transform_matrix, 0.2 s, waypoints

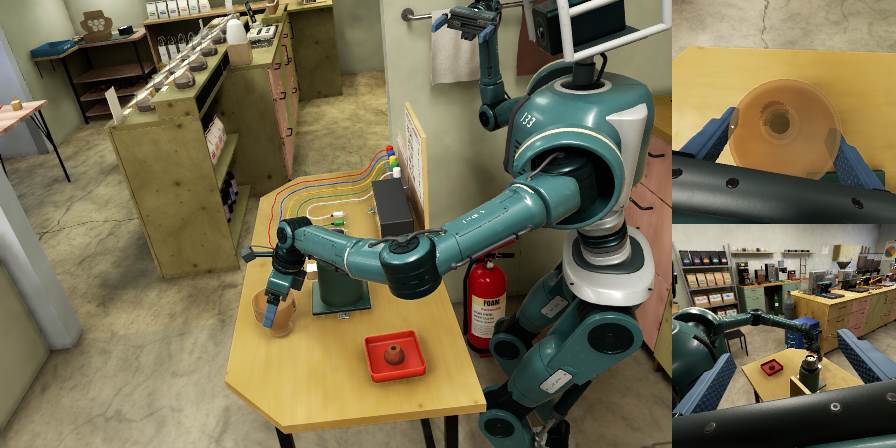R 306 -244 521, 19 98 -7, 96 -18 21, 110. L 614 333 76, 38 7 -92, 18 -98 0, 93. Base. Camera 87 1086 798, 36 -78 -51, -93 -35 -12
right matrix: -0.192 0.962 0.194 0.306 0.108 -0.176 0.979 -0.244 0.975 0.209 -0.070 0.521; gripper: 0.110
left matrix: 0.906 0.183 0.382 0.614 0.167 -0.983 0.074 0.333 0.389 -0.004 -0.921 0.076; gripper: 0.093
base: 0.000 0.000 0.000

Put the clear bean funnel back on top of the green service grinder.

left matrix: 0.906 0.183 0.382 0.614 0.168 -0.983 0.074 0.333 0.389 -0.003 -0.921 0.081; gripper: 0.089
